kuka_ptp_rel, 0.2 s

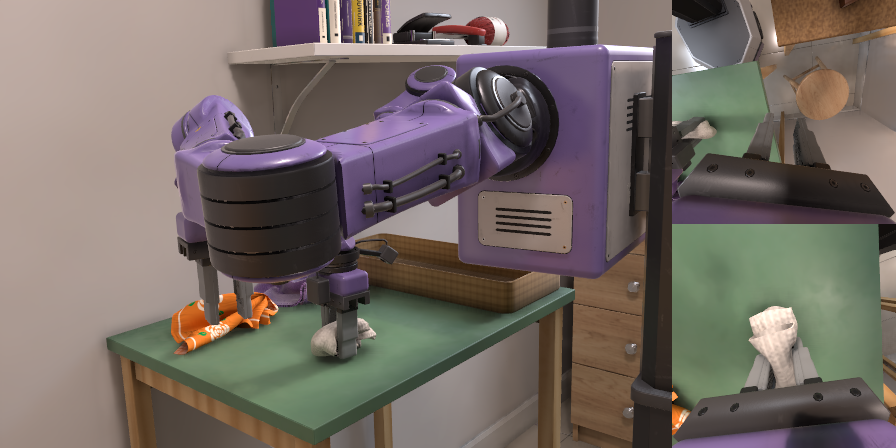R joints 97 -4 63 94 -63 -73 43, 362 98 798, 0 0 -100, -95 30 0, 26. L joints 150 97 31 136 -54 -117 55, 349 335 928, 0 0 -100, 45 89 0, 30. Torso joints 722. Base. Camera -240 884 1185, 59 -78 -20, -80 -60 -5

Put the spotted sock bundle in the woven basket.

R: PTP_REL {A1 3.94, A2 3.84, A3 2.60, A4 3.28, A5 4.05, A6 -3.14, A7 -0.57}
R: GRIP(24.9)
